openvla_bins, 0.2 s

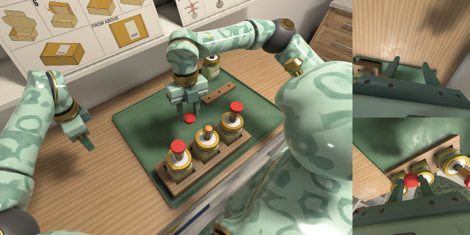R 39 -6 587, 11 76 64, 93 -30 20, 39. L -276 65 574, 3 62 79, -59 -63 51, 60. Base. Camera 662, -4 -61 -79

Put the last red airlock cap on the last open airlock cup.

144 121 102 128 128 128 0 128 128 128 128 128 128 139 128 128 128
